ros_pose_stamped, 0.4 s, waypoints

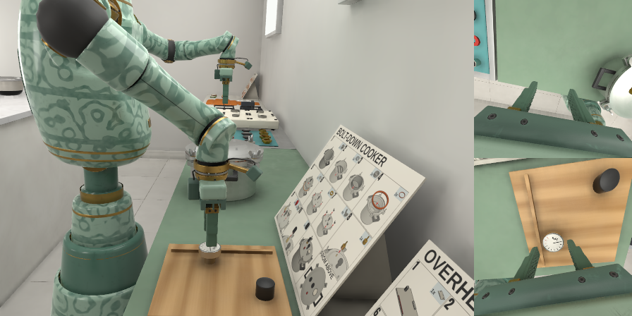R 300 -434 74, 0 1 -100, 0 -100 -1, 55. L 411 329 254, 0 0 -100, -13 -99 0, 60. Base. Camera 242 -1114 422, 15 95 -27, 99 -14 4
right_pose: {position: {x: 0.2998, y: -0.4337, z: 0.0743}, orientation: {x: -1.000, y: -0.001, z: -0.002, w: 0.004}}
right_gripper: {position: 0.0554}
left_pose: {position: {x: 0.4114, y: 0.3292, z: 0.2541}, orientation: {x: -0.998, y: 0.064, z: 0.002, w: 0.001}}
left_gripper: {position: 0.0602}
base: {forward: 0.0000, left: 0.0000, turn_left: 0.000}

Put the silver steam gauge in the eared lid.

right_pose: {position: {x: 0.2999, y: -0.4343, z: 0.0516}, orientation: {x: -1.000, y: 0.001, z: -0.003, w: -0.003}}
left_pose: {position: {x: 0.4114, y: 0.3285, z: 0.2536}, orientation: {x: -0.998, y: 0.064, z: 0.001, w: 0.003}}
base: {forward: 0.0003, left: -0.0002, turn_left: 0.000}
